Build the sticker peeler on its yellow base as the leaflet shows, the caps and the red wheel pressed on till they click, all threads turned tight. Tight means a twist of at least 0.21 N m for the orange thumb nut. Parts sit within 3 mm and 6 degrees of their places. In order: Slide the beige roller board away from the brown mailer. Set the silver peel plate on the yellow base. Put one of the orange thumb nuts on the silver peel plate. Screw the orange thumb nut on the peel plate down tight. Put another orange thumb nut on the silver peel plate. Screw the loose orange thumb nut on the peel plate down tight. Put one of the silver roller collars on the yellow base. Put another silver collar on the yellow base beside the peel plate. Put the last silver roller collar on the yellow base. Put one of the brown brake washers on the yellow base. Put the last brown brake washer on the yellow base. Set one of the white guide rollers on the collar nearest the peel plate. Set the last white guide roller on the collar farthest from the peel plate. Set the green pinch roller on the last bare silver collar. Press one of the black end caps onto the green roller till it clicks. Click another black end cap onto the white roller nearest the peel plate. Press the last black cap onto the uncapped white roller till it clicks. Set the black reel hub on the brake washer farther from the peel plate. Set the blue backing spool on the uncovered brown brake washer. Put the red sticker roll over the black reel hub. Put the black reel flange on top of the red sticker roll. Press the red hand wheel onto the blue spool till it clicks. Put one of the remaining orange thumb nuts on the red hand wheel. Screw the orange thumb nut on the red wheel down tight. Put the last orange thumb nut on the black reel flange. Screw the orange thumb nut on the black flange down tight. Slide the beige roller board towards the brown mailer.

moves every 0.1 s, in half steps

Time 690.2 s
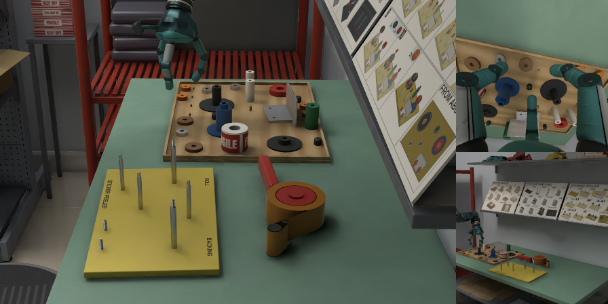C526 R472643639499600500527500596068t500451653i533519653m467519653e415574640

R493514528500446500500t500512500i489493500m511494500
R493516528500444500500t500512500i489493500m511493500
R493518528501444498500t500513499i495497499m505497499
R491524527501446498500t500513499i495497499m505497499
R491532527501446498500t500513500
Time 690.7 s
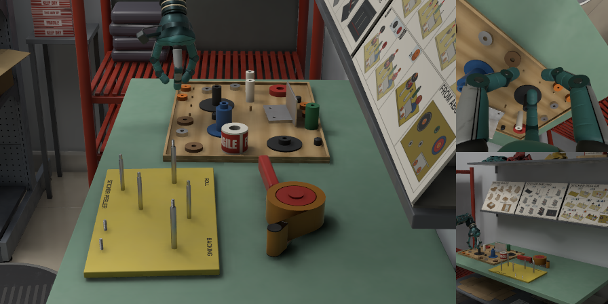C526 R470648646499600500478500598037t500470652i522513652m478513652e406581642

R491540527501446498500t500503499i492496498m508496498
R492548522501456498500t500513494i479488489m521488489
R493554515501470498500t500502499i498499499m502499499
R495544506501484498500t500511497i492495496m508495496
Rt500495504i512507506m489507506
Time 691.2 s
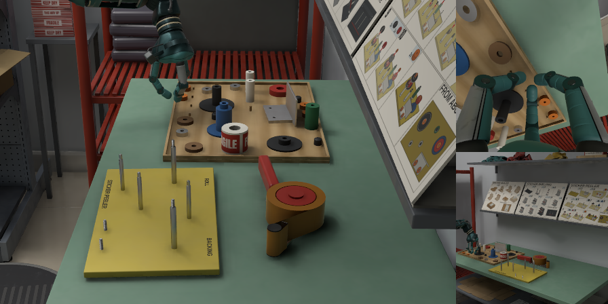C526 R468659650500600500451500587011t500482649i510506648m490506648e400584642

Rt500496502
R500498500500500500500t500495503
R500500500
hold
hold
R500510500
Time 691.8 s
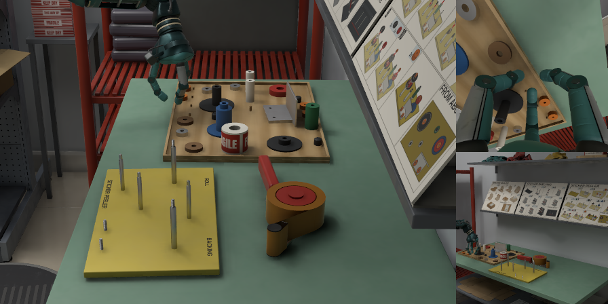C526 R468659650500600500451500587030t500477653i520512652m480511652e400584642

R500528500
R501538498
R501538498
R502524501
R499512502
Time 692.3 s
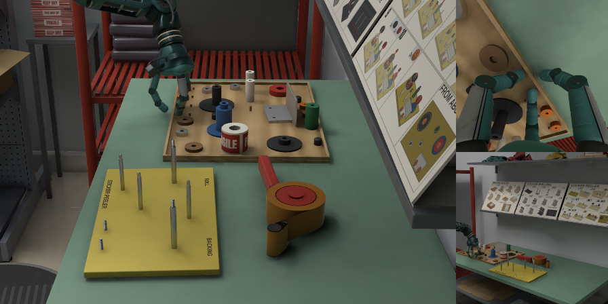C526 R468667650500600500451500587029t500477653i520512652m480511652e404581644

hold
hold
R489502501
R477502500t500499500
R460502499
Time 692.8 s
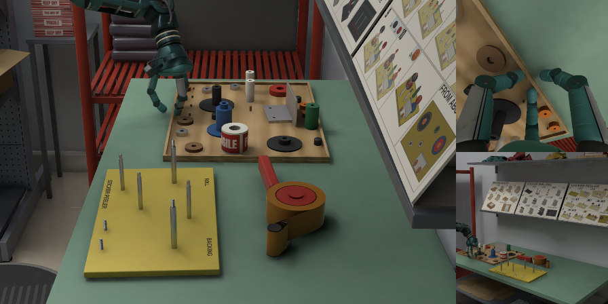C526 R467667650500600500451500587030t500477653i520512652m480512653e402583643

R444502499
R432504499
R426504499
R426502499t500501499
R424502498
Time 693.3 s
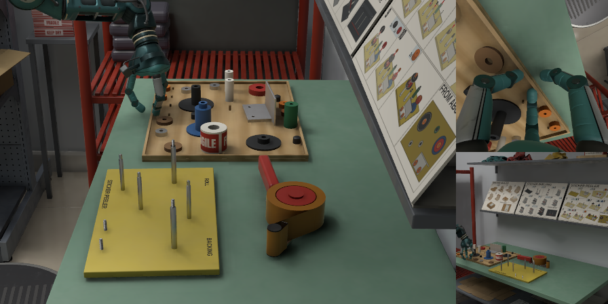C526 R452667650501600500451500587031t500475653i520512652m480512653e386591639

R426502499t500502499
R427502498
R432502499
R437502498t500503500
R449502500
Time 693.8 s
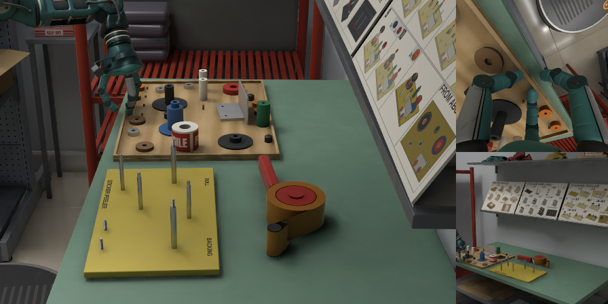C526 R436667651501600500450500587031t500476652i520512652m480512653e371596633

R464502499
R486502499t500503499
R503502500
hold
hold
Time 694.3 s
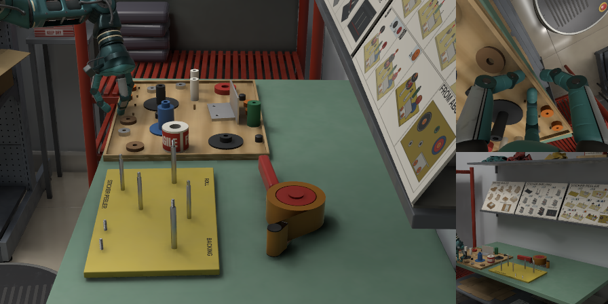C526 R433667651500600500451500587028t500478652i520512652m481511652e369596632

Rt500499500
Rm499501500
R501498498t500501500i498499500m501499500
R503476500t500505498i493496497m506497497
R503448500t500514494i481489490m518489491
R506418502t500522488i472484481m528484481
R510402503t500498502i501501502m498501502
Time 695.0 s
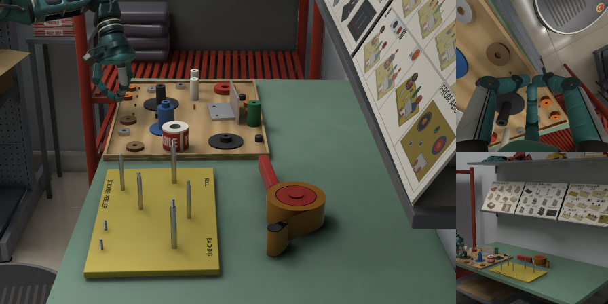C526 R434658651500600500451500587000t500491646i506503645m494503645e368596632

R520396504497498500500t500489506i512507507m488507507
R527396504
R537398505497498500500
R549402506497498500500
R559408507497496500500
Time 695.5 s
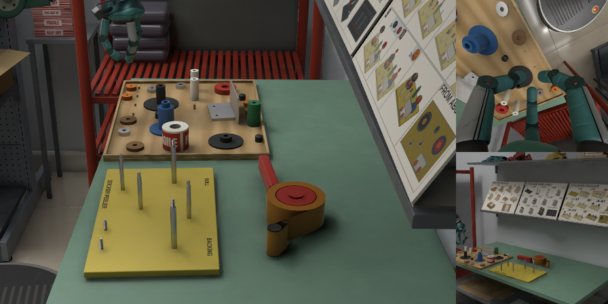C526 R441631652501600498449502586023t500480652i517510652m483510652e377594637

R566414507496496499500
R575422506494496501500
R582430507494496501500
R589438505494494501500
R594446504494494498500
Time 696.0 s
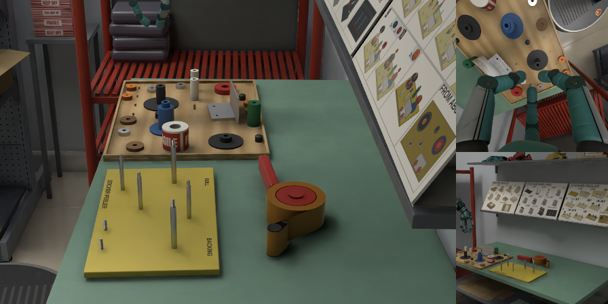C526 R461612653500600494446505584024t500480652i518510652m482510652e398584645

R598454500494494498500
R602462498494494498500
R605470497494492498500
R606478496494492498500
R603486493494494498500
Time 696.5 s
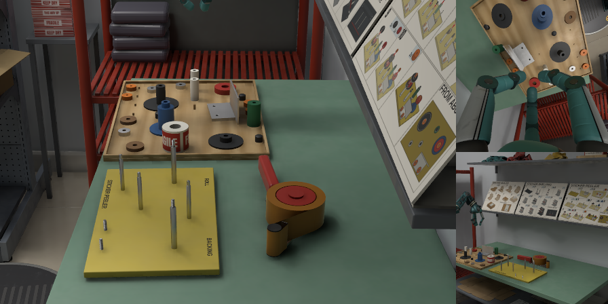C526 R487603652501599489441510580024t500480652i518510652m482510652e418568650

R600496491494494498500
R582506491
R559512494497496497500
R531512497
hold
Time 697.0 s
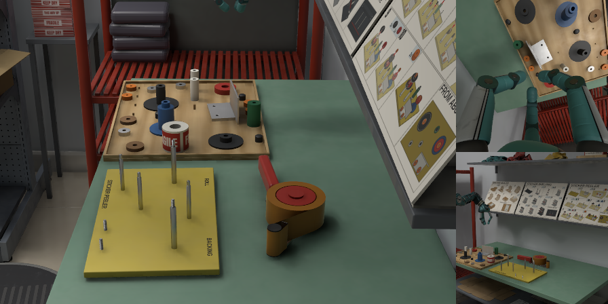C526 R505603650501599485438513577024t500480652i518510652m482510652e431548651

R502502501
hold
hold
hold
R500506500
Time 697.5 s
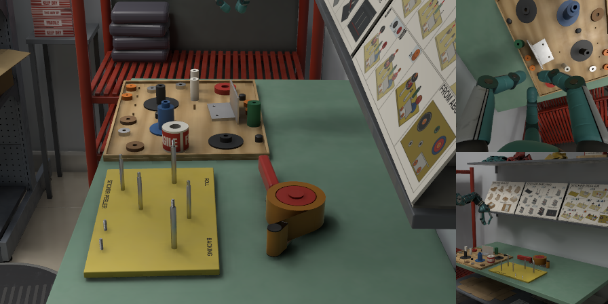C526 R506604650502599485438513577024t500480652i518510652m482510652e431548651

R500516500e498518499
R498528499e500532500
R498540499e500542500
R502548501e500540500
R502554501e500542500
